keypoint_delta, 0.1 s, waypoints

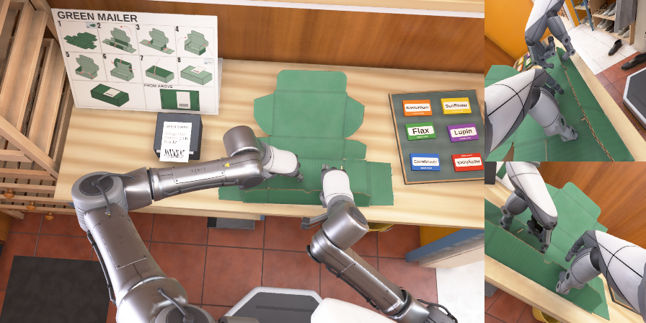R 211 1195 339, 1 99 14, 3 -14 99, 14, tips 17 31 121, 17 75 123, 7 47 80, -11 43 71. L 101 1229 374, 0 100 -4, -100 0 -1, 59, tips 10 1 134, 14 -102 136, 7 -47 79, -11 -44 70. Base. Camera 1246, 0 94 33, 100 1 0

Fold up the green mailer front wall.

R500501482500500496500499505t500499501i500500500m500500500r500500499 L499514499492498499501501498t500500500i502499500m500500499r500500500 B500500500
